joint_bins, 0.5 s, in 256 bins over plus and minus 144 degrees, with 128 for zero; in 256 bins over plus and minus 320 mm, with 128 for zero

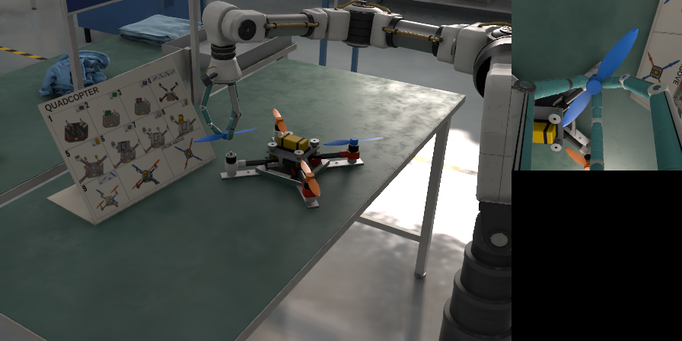R joints 93 24 -81 83 87 -98 95, 683 -87 139, 0 0 -100, 80 -60 0, 15, tips 0 -19 199, 11 6 199, -9 6 199. Torso joints 298. Base. Camera 74 1193 817, 33 -81 -49, -93 -38 0

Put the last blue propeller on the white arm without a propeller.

128 129 128 129 128 128 134 1 128 128 128 128 128 128 128 128 128 128 128 128 128
